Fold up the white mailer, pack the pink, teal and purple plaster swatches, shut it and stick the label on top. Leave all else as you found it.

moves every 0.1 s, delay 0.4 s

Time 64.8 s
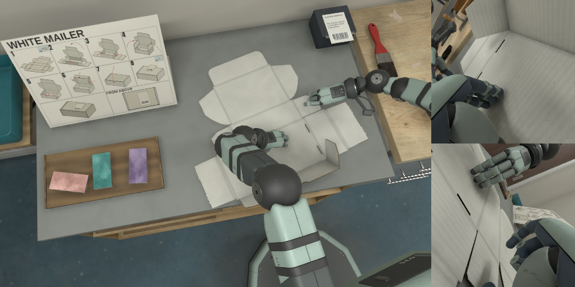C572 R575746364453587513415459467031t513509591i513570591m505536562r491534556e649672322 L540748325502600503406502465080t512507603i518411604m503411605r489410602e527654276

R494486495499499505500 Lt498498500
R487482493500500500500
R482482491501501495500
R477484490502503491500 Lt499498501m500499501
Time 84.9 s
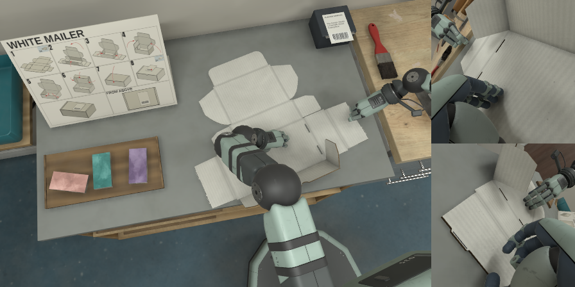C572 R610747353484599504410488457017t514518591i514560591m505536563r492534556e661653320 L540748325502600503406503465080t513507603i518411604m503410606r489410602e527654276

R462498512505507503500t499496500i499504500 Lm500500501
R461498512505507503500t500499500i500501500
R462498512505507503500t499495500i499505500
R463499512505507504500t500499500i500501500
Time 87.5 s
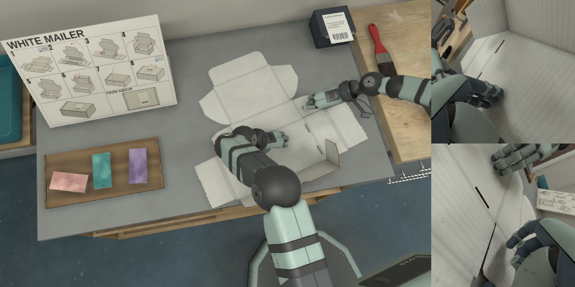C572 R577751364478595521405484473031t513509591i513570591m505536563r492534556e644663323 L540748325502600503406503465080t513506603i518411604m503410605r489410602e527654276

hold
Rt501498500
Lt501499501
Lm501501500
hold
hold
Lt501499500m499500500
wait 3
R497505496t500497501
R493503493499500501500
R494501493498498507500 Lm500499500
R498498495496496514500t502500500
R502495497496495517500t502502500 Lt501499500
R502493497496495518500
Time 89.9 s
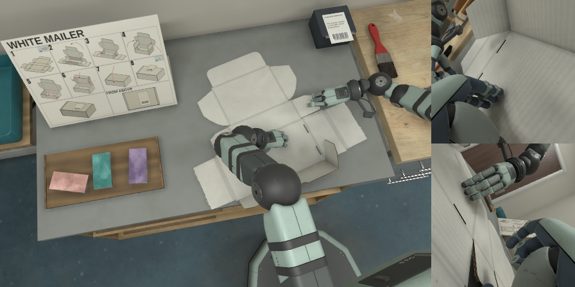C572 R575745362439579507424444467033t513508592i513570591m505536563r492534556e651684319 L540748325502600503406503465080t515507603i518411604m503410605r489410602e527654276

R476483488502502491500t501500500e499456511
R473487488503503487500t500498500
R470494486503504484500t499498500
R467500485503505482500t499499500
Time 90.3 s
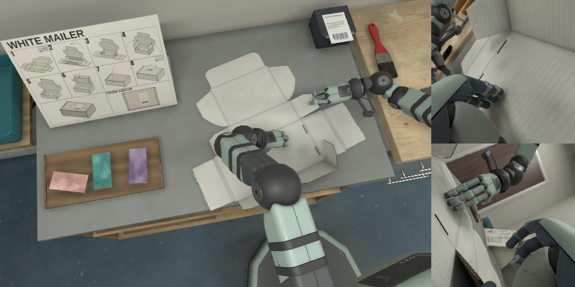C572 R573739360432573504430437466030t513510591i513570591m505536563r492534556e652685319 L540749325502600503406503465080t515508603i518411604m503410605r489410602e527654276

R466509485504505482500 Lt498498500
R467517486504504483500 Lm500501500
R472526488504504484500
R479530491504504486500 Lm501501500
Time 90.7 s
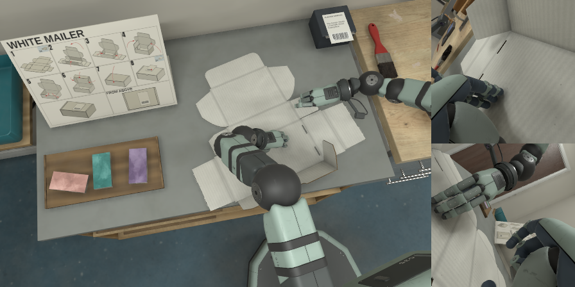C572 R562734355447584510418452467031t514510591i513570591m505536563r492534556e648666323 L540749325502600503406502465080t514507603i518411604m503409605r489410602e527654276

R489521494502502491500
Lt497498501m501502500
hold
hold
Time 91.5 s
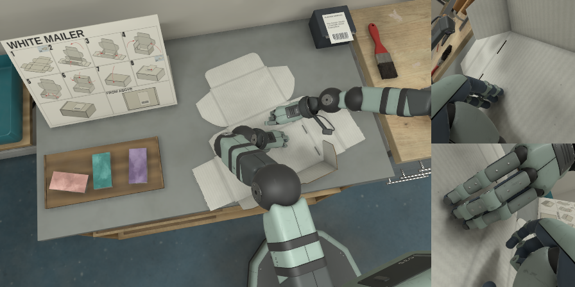C572 R546748349480596521405486473031t513509591i513570591m505536563r492534556e625659321 L540749325502600502406502465080t514508603i518411604m504411605r489410602e527654276

R527456507498496503500e532474501
R533460505497494503500t501507499i501493498m500500498r500500498
R540471503496494502500t500502500i500498500m500500499r500500499
R546483502495494501500t500505499i500496499 Lt497498500m499499501
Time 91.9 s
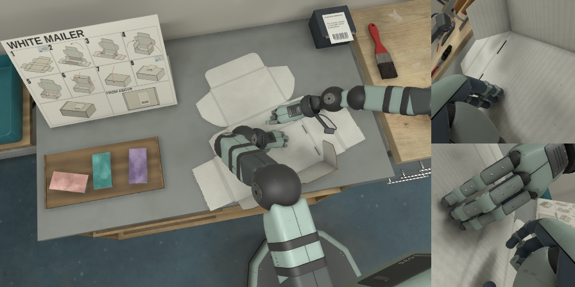C572 R548744349478595521405484472031t513509591i513570591m505536563r492534556e627656321 L540749325502600502406502465080t514507603i518411604m504411605r489410602e527654276

R550493501495495499500t500499500i500500501m500500501r500500501
R552500501496495498500t501503500i501497501
R552503500496495498500i501496501
R551505500496496497500i500496500
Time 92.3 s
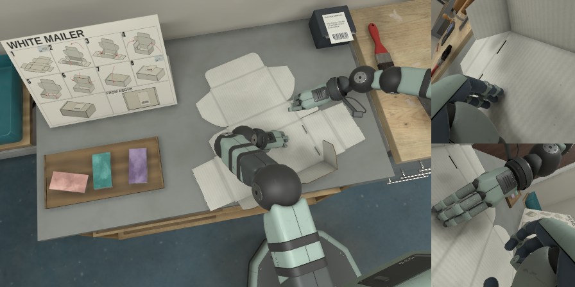C572 R562727352473595515408479466024t513514590i514565590m505536561r492534555e642645321 L540749325502600502406502465080t514507603i518411604m504411605r489410602e527654276

R548510499497496496500t500502500i499499500
R543516498497496496500t500504499i500495498m500500499r500500499
R533526497498498496500t500499500i500499500m500501500r500501500 Lt499499500m499499499
R523533495500500496500t500499500m500500501r500501500
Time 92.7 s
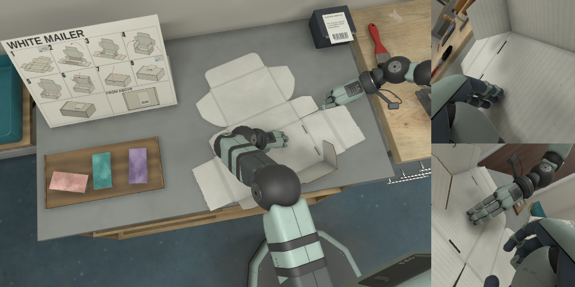C572 R585726352474596506411478460021t514516590i514562592m505536562r492534556e656643319 L540748325502600503406503465080t512507603i518411604m504411606r489410602e527654276

R517537495501500496500t500499501i499502501m500500501r500500501
R513537494501500496500 Lt500498500
R507530495t500501500i500501500r500499500 Lm501500500
R502521497
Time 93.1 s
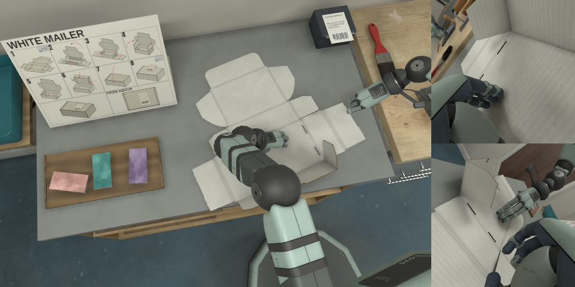C572 R604734352479598501412481457016t514519590i514558591m505537562r492534555e662646319 L540748325502600503406503465080t512507603i518411604m503411606r489410602e527654276

R500510499 Lm501501501
hold
hold
Lt500499501
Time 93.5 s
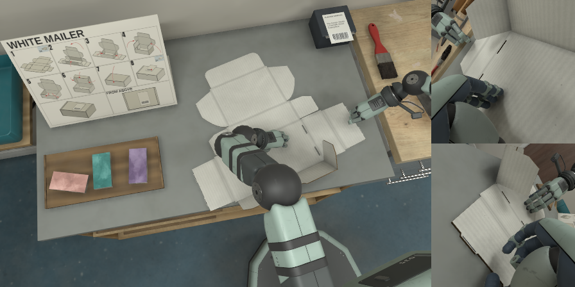C572 R610749350484599502411486457018t514518591i514560592m505537563r492534556e661654320 L540749325501600502406502465080t513507602i518411604m503410605r489410602e527654276

Rt500499501
hold
R499501498t500499502
hold
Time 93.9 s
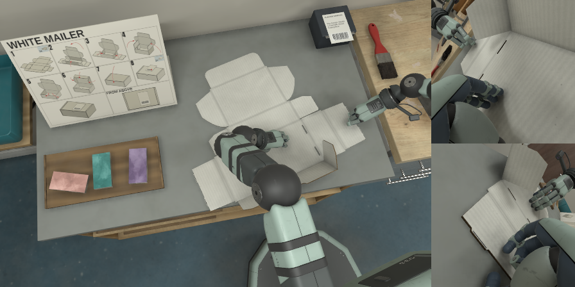C572 R611752351484599502411486457017t514519590i514560591m505537563r492534556e661656321 L540748325502600503406503465080t513507602i518411604m503410605r489410602e527654276

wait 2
Lt501499500
hold
Rt500499502
hold
Lm500501499
hold
Rt500498501
Lm500499500
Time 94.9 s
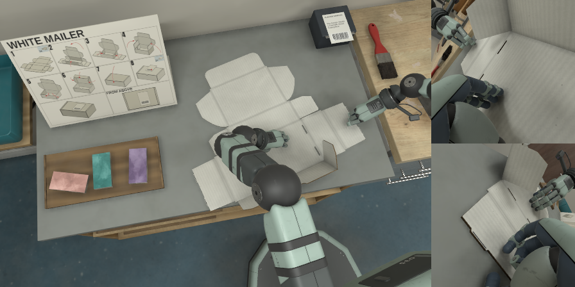C572 R611752351484599503411487457017t514519591i514560591m505537563r492534556e661656321 L540748325502600503406503465080t513507603i518411604m503410606r489410602e527654276

hold
hold
hold
Lt502499500
hold
hold
hold
R500502499
hold
Rt500498502
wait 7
Lt502499500
Rt499498502
hold
Lt503499501
hold
hold
Lt503499500
hold
hold
hold
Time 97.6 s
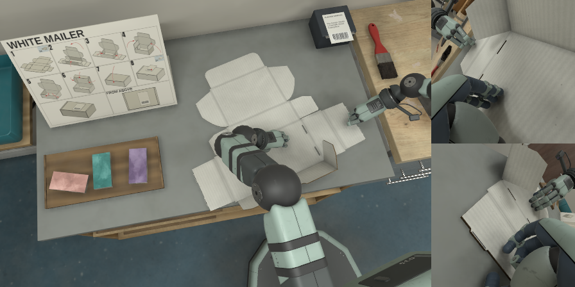C572 R611751351484599503411487457017t514519591i514560591m505537563r492534556e661656321 L540748325501600503406502465080t513507603i518411604m503410605r489410602e527654276

Rt499497501
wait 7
R490490504501501501500t499495502i500502500 L499502500
R478480509502503501500e497492500 L498503501
R465483512504505502500t499495500i499505500e491496502
R457493514505507503500t500500499i499502500
R453497515506507504500t500498499i499504500 Lm499501501
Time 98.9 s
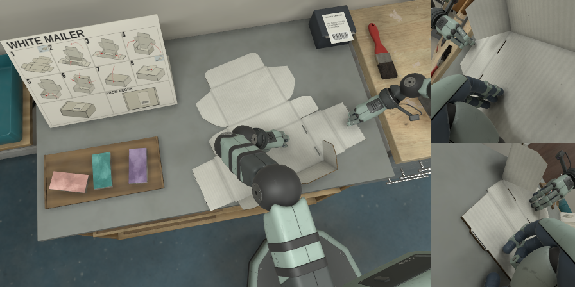C572 R610751351484599503411487457018t514518591i514560591m505537563r492533556e661656321 L540749326501600503406502465080t514507603i518411604m503410605r489410602e527654276

R454499515507507504500t500500499i500502500
R459503513506507504500t498496500i499505500 Lt499499501
R464508509504506503500t499496500
R470513501503503501500t500497500 Lt498499500
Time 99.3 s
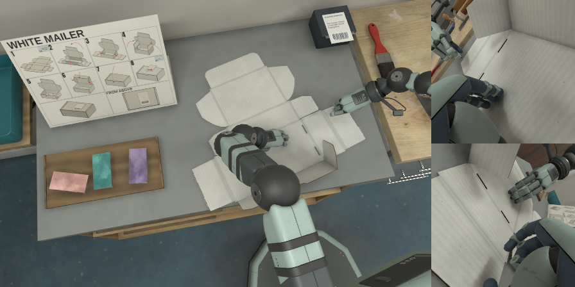C572 R594746357481598510408486464024t513513591i513564592m505537563r492533556e656654321 L540749326501600503406502465080t516507603i518411604m504410605r489410602e527655276

R475515495501500501500
R486506494499498507500
R495498495497496514500 Lt498498500
R500495496496495517500t502501500 L500503499
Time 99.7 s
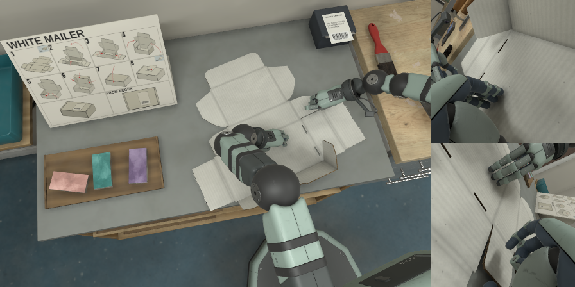C572 R577748362477595519406483471030t512510591i513569592m505537563r492533556e646660323 L540748326501600503406502465080t516507603i518411604m503410605r489410602e527655276

R501493496496495517500 Lt498498500
R500491496496495518500t502502500
R500490496496495518500t502502500
R500489496496495516500 Lt497498501m499498500
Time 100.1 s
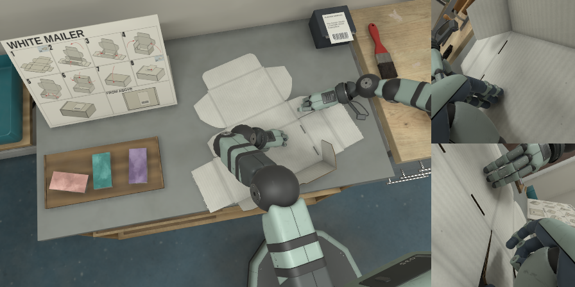C572 R572750361464592516410471469033t511508591i513569592m505537563r492533556e645667323 L539748326502600503406503465080t515508602i518411604m503411605r489410602e526655276

R500490496496496514500t503502500
R499495496498497509500t502502500
R499499496 Lt497497500m500498500
Lt496497500
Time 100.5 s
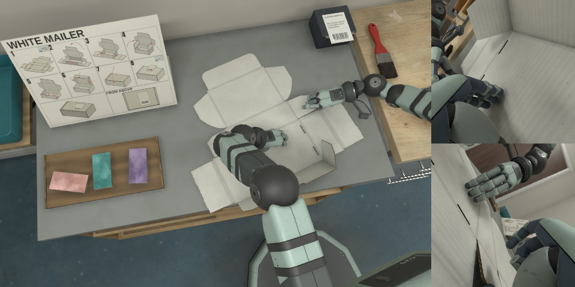C572 R572746361441581507423447466032t512508591i513569592m505537563r492533556e649681320 L539749326502600503406503465080t515507602i518411604m503412605r489410602e526655276

Rt502502499 Lm500497500
hold
hold
Rt503501500
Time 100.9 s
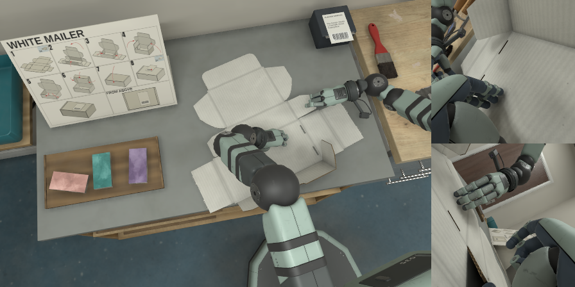C572 R572744360433574503429438465032t512509591i513569592m505537563r492533556e649690317 L539749326502600503406503465080t515508603i518411604m503411605r489410602e526655276

Lt495498500
hold
hold
Rt503500500
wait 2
Rt504500500 Lt495497500
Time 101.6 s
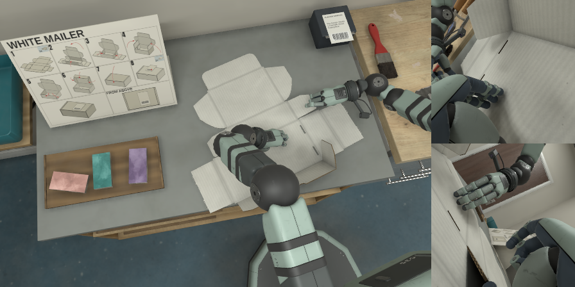C572 R572744360433574503430438465031t512510591i513569592m505537563r492533556e649690317 L539749326502600503406503465080t514507603i518411604m503410605r489410602e526655276

hold
hold
Rt503501499 Lt495498500m500499500
hold
Lt495498500
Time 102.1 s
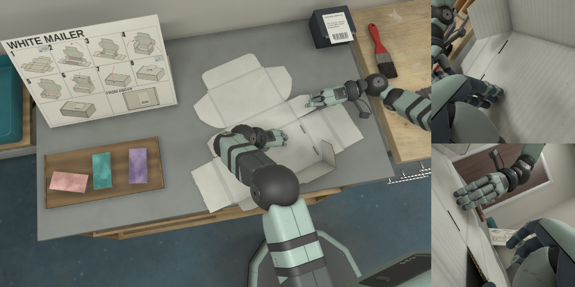C572 R572744360433574503430438465031t512509591i513569592m505537563r492533556e649690317 L539749326502600503406503465080t514507603i518411604m503410605r489410602e526655276

hold
hold
Lm501499500
Rt501500500
hold
hold
Lt495498500
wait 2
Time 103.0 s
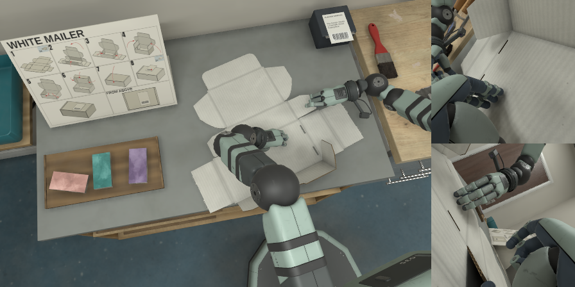C572 R572744360433574503430438465031t513509591i513569592m505537563r492533556e649690317 L539749326502600503406502465080t513507602i518411604m503410605r489410602e526655276

hold
Lm501500500
Lm500500501
Lm500500501
Rt501501500 Lm500500501
R497498497 Lt497498500m500499500
R495492497499498504500 Lm500500499
R492485497498496507500 Lt498498500
R487483494499497503500t500502499
R481482490501500497500
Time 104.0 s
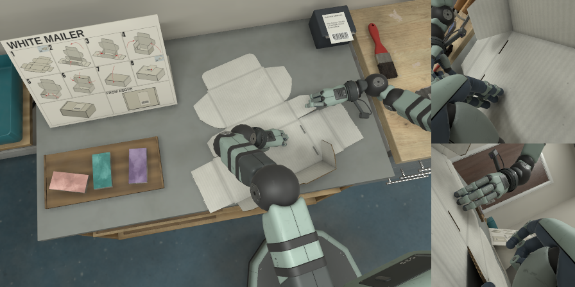C572 R572744360433574503430438465032t513508591i513569592m505537563r492533556e649690317 L539748326502600503406503465080t511507603i518411604m504410606r489410602e526655276

R474483486503502490500 Lt500498501m500499501
R471488484503503486500
R476493488503504486500 Lt501498501
R481499490503503488500t500499500
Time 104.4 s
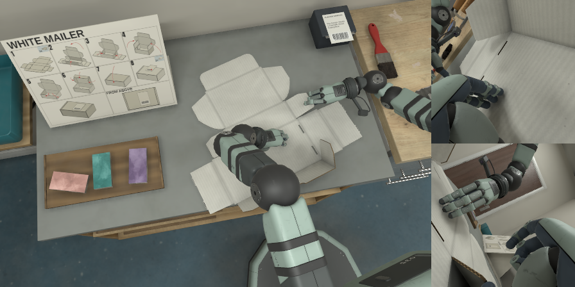C572 R569738360430572500433435464031t513509591i513569592m505537563r492533556e648690317 L539749326501600503406502465080t511507602i518411604m503411605r489410602e526655276

R483500491503502490500 Lt502499500
R482501491503502490500e484483499
R476508489503503488500t500499500e475487499 Lt503498500
R470516486504504485500e464490497
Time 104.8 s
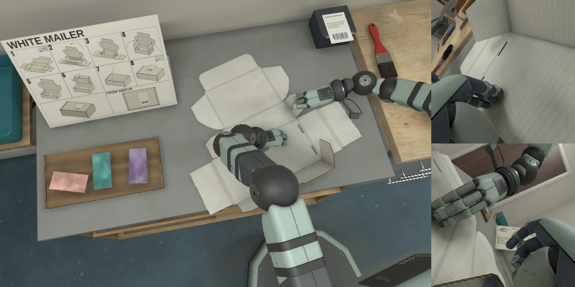C572 R558734354445583507420451465030t513511591i513569592m505537563r492533556e645669323 L539748326502600503406502465080t511507603i518411604m503411605r489410602e526655276

R471526486504504484500 Lt503499501
R478532489504504485500 Lt504499501
R488522494503503491500
Lm500499500
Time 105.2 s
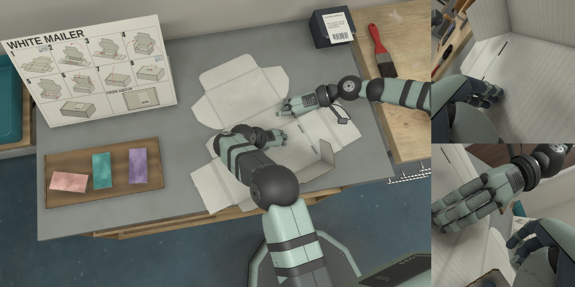C572 R550737350461591514412467466031t513509591i513569592m505537563r492533556e637660323 L539748326502600503406503465080t511507603i518411604m504411605r489410602e526655276

R501500499t500499500 Lt504499500
R501499499500500500500
Lt505499500m499499500
R501497500
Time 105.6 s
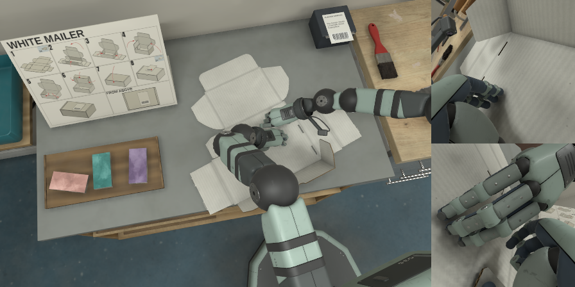C572 R542748347478596520406485469031t513509591i513569592m505537563r492533556e622660320 L539748327502600503406502466080t512507603i518411604m504410605r489410602e527655276

R508482503500499501500
R518463506499498502500t500502500i500499500
R527456507498496503500 Lt505499501
R532459506497494504500t500508499i501493499m500500498r500500499
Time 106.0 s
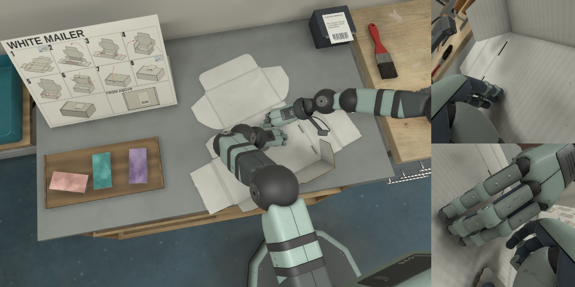C572 R542748347478596520406485470032t513508591i513569592m505537563r492533556e622660320 L539748327502600503406503466080t512507603i518411604m504410605r489410602e527655276

R539469505496494503500t501514498i502487497m500500497r500500497
R546481504495494501500t500500499i500498500m500499500r500501500
R549493502495494499500t501499500i500500501m500500501r500500501 Lm500500499
R551500502496495498500t500499500i500498500m500500501r500500501e531501499
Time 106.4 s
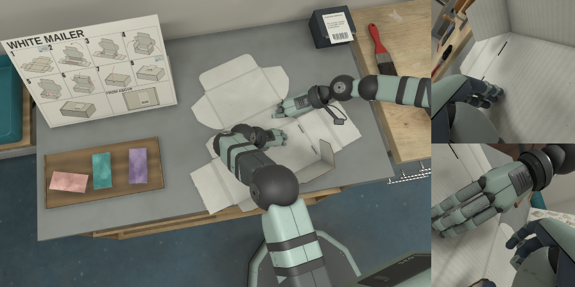C572 R551732349474595517408481466030t513510591i513569592m505537563r492533555e630650321 L539748327501600503406502466080t512507603i518411604m503410605r489410602e527655276

R551502502496495497500t501509498i502488496m500500498r500500498e529502498
R551504502496495497500t500499500i500498500m500500501r500500501 Lt503498500m500500501
R548509501497496496500t500501501m500500501r500500501
R544516499498497496500
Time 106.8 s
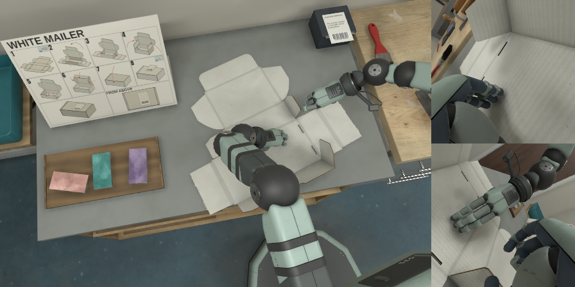C572 R571726351472596508411478459022t513515590i514563591m505536562r492534555e645644321 L539749327501600503406502466080t514508603i518411604m503410605r489410602e527655276

R534525497499498496500 Lt502498500
R524533496499499496500 Lm501501500
R517536495500500496500 Lt501498500
R513537495501501496500
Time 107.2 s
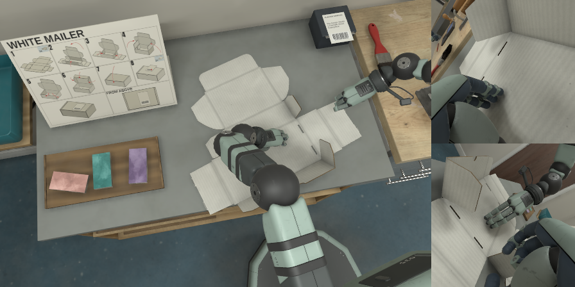C572 R594729353477597502413480455017t514518590i514559591m505536562r492534555e657645320 L539749327501600503406502465080t515508603i518411604m503410605r489410602e527655276

R508531496501500497500 Lm501502500
R503522497
R500511498
R500503499 Lm500502501
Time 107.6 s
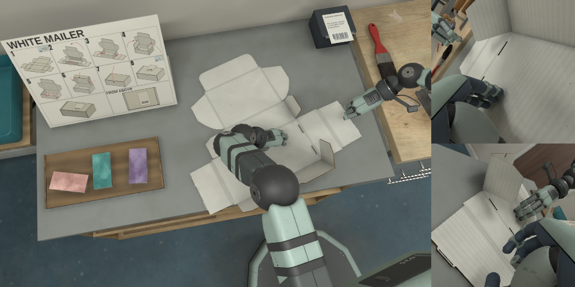C572 R605744352482598501413484454017t513519591i514560591m505536562r492534555e659651321 L539749327501600503406502465080t515508603i518411604m503409605r489410602e526655276

Lt500498501
hold
hold
Rt501498501
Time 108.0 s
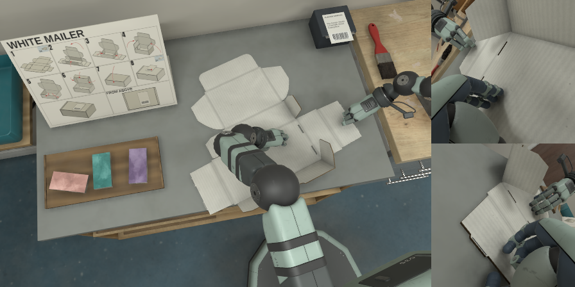C572 R606752351484599502413486453016t514519590i514560591m505536562r492534555e657657322 L539749326501600503406502465080t514508602i518411604m504410605r489410602e527655276

hold
hold
Rt500498502
hold
Lm501501501
Rt500498502
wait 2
Rt500497502 Lt500498500
hold
Lm501501500
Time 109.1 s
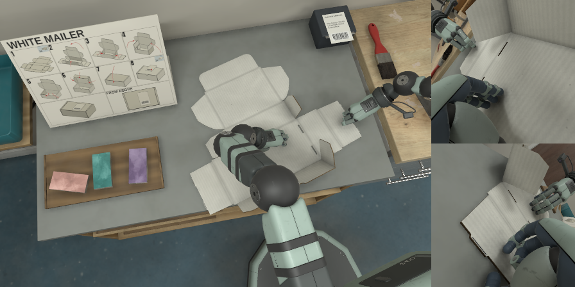C572 R606752351484599502413487453017t514519590i514560591m505536562r492534555e657657322 L539748326502600503406503465080t514508603i518411604m503410606r489410602e526655276

Rt500497502
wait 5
Rt500497502
Lm500502500
hold
hold
Lt500498500
hold
hold
hold
Lm501502501
hold
Lt499498501
hold
hold
hold
hold
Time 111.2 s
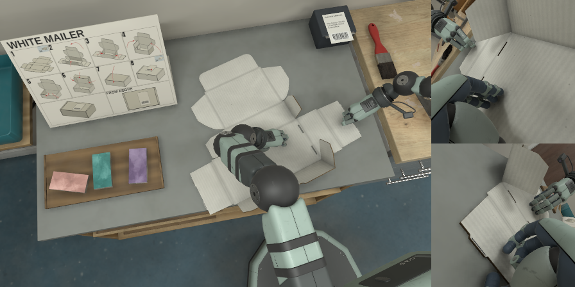C572 R606752351484599502413487453017t514518590i514560591m505536562r492534555e657657322 L539749326502600503406503465080t514508603i518411604m503410605r489410602e526655276

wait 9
Lm501501500
hold
hold
hold
hold
hold
hold
Rt500497501
hold
L500507498
L500512498m500500501
L499514497
Lt498496500
Rt501498501
hold
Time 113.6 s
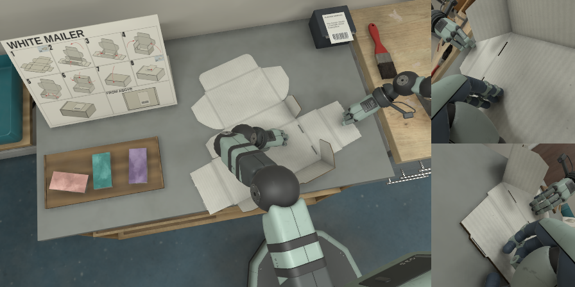C572 R606752351484599502413487453017t514518590i514560591m505536562r492534555e657657322 L540749327501600503406502465080t514509603i518411604m504411605r489410602e527655276

Rt501498500 Lm499499501
R500503500t501499500
Rt502499500
hold
Lm499499501
hold
Lt497496501
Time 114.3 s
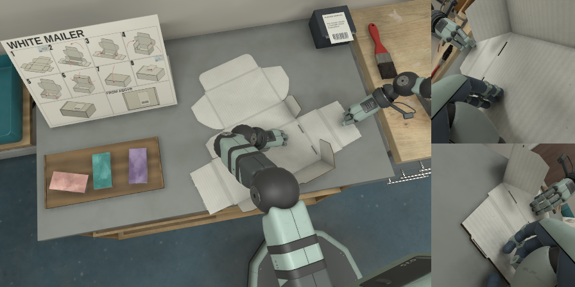C572 R606752351484599502413487453018t513518589i514560591m505536562r492534555e657658322 L540749326501600504406503465080t514509602i518411604m504411605r489410602e526656276

Lm499498502
Rt502498501
hold
hold
Lm498497500
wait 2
Rt503499501
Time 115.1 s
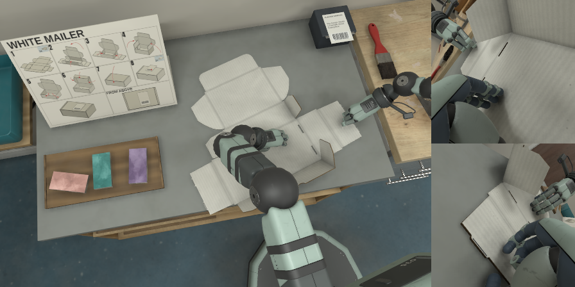C572 R606752351484599502413487453018t513517589i514560591m505536562r492534555e657658322 L540748326502600504406503465080t514509603i518411604m504411606r489410602e526656276

hold
hold
Rt502498501 Lm498497500
Lm498496500
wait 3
R491502499500500499500t501498501 Lt497497500
R484502499500499499500
R487499499497498506500
R494496500493498512500t499500501 Lm499496500
R499495500491499516500t498501500
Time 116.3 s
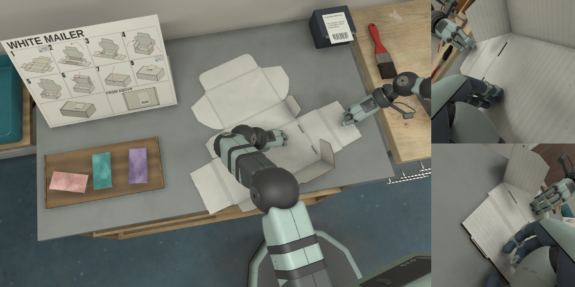C572 R606752351484599502413487453018t514517589i514560591m505536562r492534555e657658322 L540749326502600504406503465080t514508603i518411604m503411605r489410602e526656276

R499493501491499517500 Lm499496500
R498492500492498517500t497502499
R498491500492498516500
R498491500492498515500
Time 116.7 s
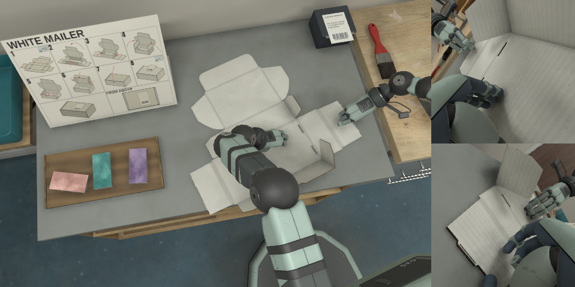C572 R602751350477597497415478452021t516514590i514560591m505536562r492534555e657663322 L540749326501600504406503465080t513508602i518411604m503411605r489410602e526656276

R497491500493499514500 Lt496496501
R494488498495499511500t497502500 Lm498495500
R491485497496499508500t497499500i500499500
R487484495496499507500t499502500i500498500
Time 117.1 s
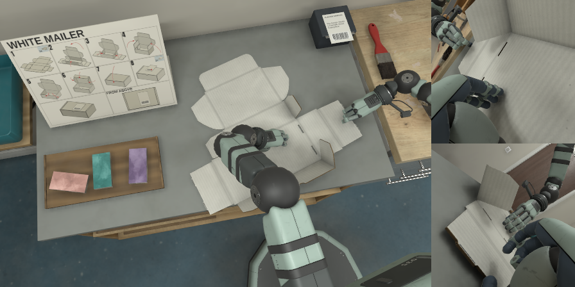C572 R602747350454587484425452455022t515514591i514560591m505536562r492534555e663678318 L540749326501600504406503465080t514509602i518411604m504411605r489410602e526656276

R485484494497499506500t500504500i501496499m500500498r500500499 Lm499494500
R483486494499499503500t500506500r500500498
R481491493501499498500t500506500i501496499m500500497
R483501493502500495500t500506500i501496499r500500498
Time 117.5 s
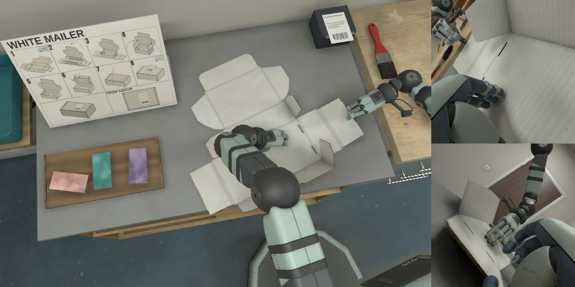C572 R602742349441577477434437459021t514514590i514560591m505536562r492534555e665686316 L540749326502600504406503465080t513510602i518411604m503411605r489410602e526656276

R486511494502500494500t500505501i501495499m500500498r500500498
R490514496502500494500t500503502i500495499m500500498
R492513497501500495500t500500505i500495499r500501498 Lm500498501
R494511498501500496500t501500505i501495499
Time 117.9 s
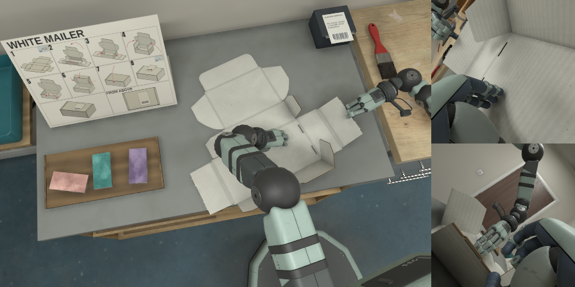C572 R598735347439576476436435459014t515519588i515556590m505536560r492534554e666682317 L540749326501600504406503465080t513509603i518411604m503410605r489410602e526656276

Rt501505500i501494499m500501500 Lm500500501
R499499500501500498500t501508497i501493498r500500499 Lt496496500m500501501
R497495499501500497500t501510496i501494498 Lm500502501
R492486497503500494500t501511496i501494498m500499500 Lm500503501
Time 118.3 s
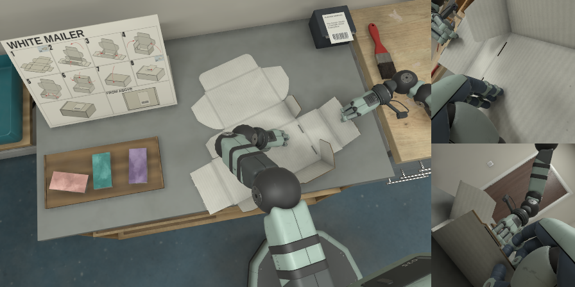C572 R595739346446581479430443457004t514526588i515550589m505536557r492534552e664677318 L540749326501600503406502465080t513509603i518411604m503407605r489410602e526656276

R486477494505501490500t502512496i501495499m500499500 Lm500504501
R480471491506501487500t501513494i500496499e492442501
R475469489507501484500t501515493i500496498 Lm500505502
R471472486508501483500i499495497m500499499 Lt495495501m500506502
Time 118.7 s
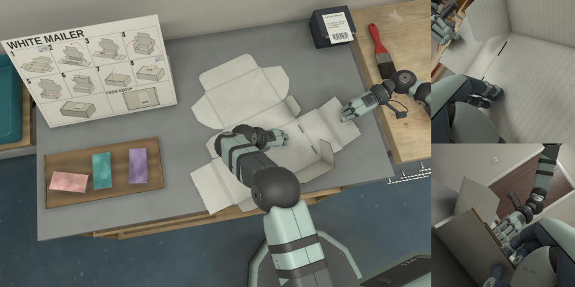C572 R595739346449584481428446456001t515527589i517543587m505538557r492535550e664674319 L540749326501600503406502465080t514509602i518411604m503406605r489410602e526656276

R468476485508502484500t501517491i499492495
R466482484508502484500t502517491i501490494 Lm500507502
R465487483508501484500i502489492m500500499r500501499 Lm500507502
R467493484508501484500t502518490i502488491 Lm501508502
